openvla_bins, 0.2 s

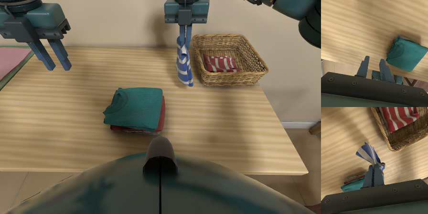R 77 -194 473, 9 63 77, 97 13 -21, 3. L -245 -102 361, -2 63 78, 100 0 2, 29. Base. Head 0 52. Camera 424, 0 -62 -79

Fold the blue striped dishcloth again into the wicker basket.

129 126 124 128 128 128 0 128 128 128 128 128 128 66 128 128 128 128 128
